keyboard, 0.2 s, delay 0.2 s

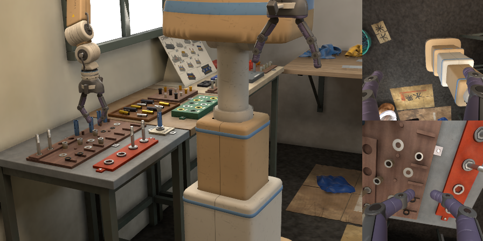R -323 527 1707, 1 100 0, 96 -1 -29, 24, tips 0 -20 146, 0 20 147. L 231 226 1147, 0 100 0, -84 0 54, 126, tips 0 75 146, 0 -74 147. Base. Camera 641, -1 30 95, 100 3 0

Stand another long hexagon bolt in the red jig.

R> a47 e3
